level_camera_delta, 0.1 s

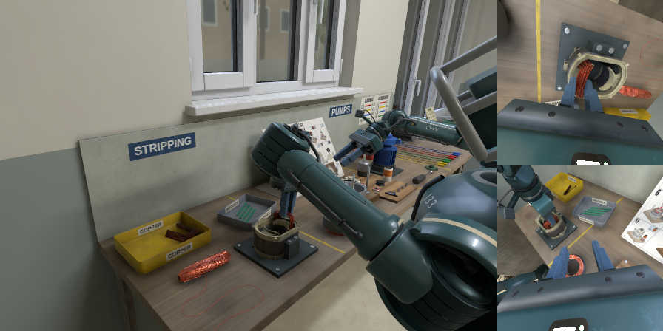R 299 300 931, -79 61 -12, -14 0 99, 44. L 109 412 786, -12 99 -12, -72 -17 -67, 17. Base. Camera 521, 0 32 95, 100 0 0

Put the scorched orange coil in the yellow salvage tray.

R500500500500500500500 L500465500500500500483 B500500500
